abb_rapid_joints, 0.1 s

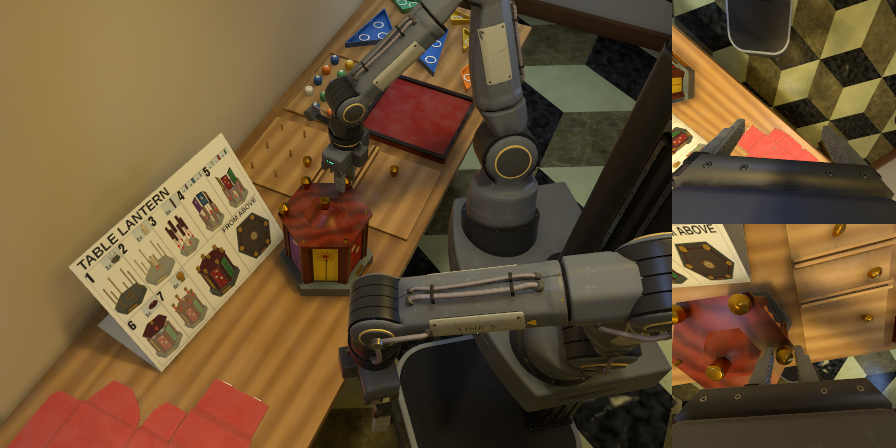R joints 10 12 1 119 -27 49 -126, 364 -288 1005, 0 0 -100, -70 -72 0, 30. L joints -10 15 -2 96 -20 73 15, 435 222 1124, 0 0 -100, 0 100 0, 110. Torso joints 575. Base. Camera 556 573 1987, -12 -60 -79, -98 20 0
T_ROB_R: MoveAbsJ [9.9,12.0,1.5,119.0,-27.2,49.2,-126.2], vmax, fine, tool0;
T_ROB_R: g_MoveTo 29.6;
T_ROB_L: MoveAbsJ [-10.0,14.8,-1.8,96.2,-20.3,73.1,15.0], vmax, fine, tool0;
T_ROB_L: g_MoveTo 110.0;
Set_torso [575.1];
Set_base [0.0,0.0,0.0];

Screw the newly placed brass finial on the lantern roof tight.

T_ROB_R: MoveAbsJ [11.6,12.1,3.4,119.1,-27.7,49.3,-140.7], vmax, fine, tool0;
T_ROB_R: g_MoveTo 0.0;
